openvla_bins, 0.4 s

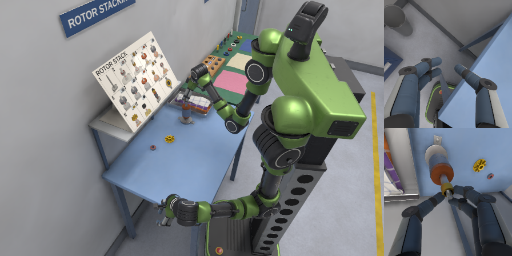R -41 -181 1575, -42 74 54, -16 52 -84, 10, tips 0 -15 144, 12 18 146, -12 7 143. L -134 382 1100, -49 59 64, -13 -78 62, 24, tips 0 21 146, 12 -20 147, -12 -20 146. Base. Camera 1153, 2 -71 -70

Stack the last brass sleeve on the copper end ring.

128 133 133 128 128 128 0 128 128 128 128 128 128 128 128 128 128 128 128 128 128 128 49 128 128 128 128 128 128 128 128 128 128 128 128
